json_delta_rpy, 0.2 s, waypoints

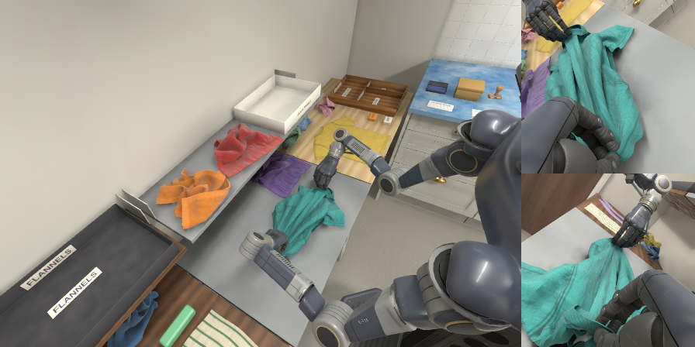R 485 -255 84, 2 30 -95, 6 95 30, 0, tips 17 41 123, 22 56 126, 4 56 125, -13 50 121, -28 52 109. L 508 117 65, 0 -1 -100, 7 100 -1, 0, tips 15 -44 122, 21 -57 125, 4 -55 124, -13 -52 122, -27 -53 109. Base. Camera 249 516 978, 43 -56 -71, -84 -54 -8

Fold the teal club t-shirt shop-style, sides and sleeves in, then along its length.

{"right": {"position": {"x": -0.1, "y": -2.0, "z": -0.4}, "rotation": {"roll": 0.2, "pitch": 0.0, "yaw": 0.0}, "thumb": {"thumb_x": -0.2, "thumb_y": 12.5, "thumb_z": -5.1}, "index": {"index_x": -1.0, "index_y": -9.5, "index_z": -3.4}, "middle": {"middle_x": 0.2, "middle_y": -4.8, "middle_z": -2.2}, "ring": {"ring_x": 0.0, "ring_y": -0.1, "ring_z": -0.1}, "little": {"little_x": 0.2, "little_y": 0.9, "little_z": 0.0}}, "left": {"position": {"x": -0.1, "y": -1.8, "z": 0.4}, "rotation": {"roll": 0.3, "pitch": 0.0, "yaw": 0.0}, "thumb": {"thumb_x": 1.5, "thumb_y": -7.9, "thumb_z": -3.3}, "index": {"index_x": -0.7, "index_y": 8.9, "index_z": -3.3}, "middle": {"middle_x": 0.3, "middle_y": 1.1, "middle_z": -0.8}, "ring": {"ring_x": 0.0, "ring_y": 0.2, "ring_z": -0.1}, "little": {"little_x": 0.1, "little_y": 0.0, "little_z": 0.0}}, "base": {"forward": -0.6, "left": 18.8, "turn_left": 0.0}}
